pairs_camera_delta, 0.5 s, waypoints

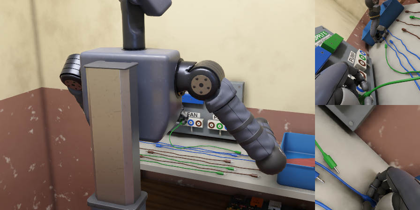R 457 240 1561, 11 96 28, 39 -30 87, 1, tips 17 35 107, 18 58 108, 6 43 74, -10 40 66, -21 39 59. L 121 97 1743, 42 83 36, -86 24 45, 4, tips 18 -33 106, 19 -60 108, 6 -45 63, -10 -43 56, -22 -41 51. Base. Camera 673, -2 -96 -28

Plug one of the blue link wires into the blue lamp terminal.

R: position x=-1 y=+3 z=+0 rotation rx=-0.3 ry=-0.1 rz=+0.1 grip=-1 thumb thumb_x=+3 thumb_y=+22 thumb_z=-15 index index_x=+5 index_y=-20 index_z=-15 middle middle_x=+0 middle_y=+0 middle_z=-6 ring ring_x=+0 ring_y=+0 ring_z=-5 little little_x=+1 little_y=+1 little_z=-4 | L: position x=-2 y=+3 z=-8 rotation rx=+0.3 ry=+0.7 rz=+0.2 grip=+1 thumb thumb_x=+0 thumb_y=+0 thumb_z=+0 index index_x=-1 index_y=-2 index_z=+0 middle middle_x=+0 middle_y=+1 middle_z=+10 ring ring_x=+0 ring_y=+2 ring_z=+8 little little_x=+0 little_y=+2 little_z=+6 | base forward=+0 left=+0 turn_left=+0.0
